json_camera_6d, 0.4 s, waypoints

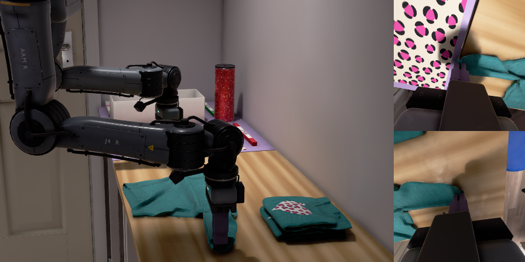R 48 216 1245, 0 96 28, 11 28 -95, 3. L -89 44 1823, -1 96 28, 32 27 -91, 3. Base. Camera 595, 1 -96 -28
{"right": {"position": [0.048, 0.216, 1.245], "rotation": [0.993, -0.034, 0.109, 0.114, 0.282, -0.953], "gripper": 0.003}, "left": {"position": [-0.089, 0.044, 1.823], "rotation": [0.948, -0.084, 0.307, 0.318, 0.268, -0.909], "gripper": 0.003}, "base": [0.000, 0.000, 0.000]}

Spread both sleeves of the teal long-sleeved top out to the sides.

{"right": {"position": [0.015, 0.219, 1.243], "rotation": [0.995, 0.035, -0.094, -0.100, 0.281, -0.954], "gripper": 0.000}, "left": {"position": [-0.119, 0.049, 1.813], "rotation": [0.859, -0.133, 0.494, 0.511, 0.247, -0.823], "gripper": 0.000}, "base": [0.000, 0.000, 0.000]}
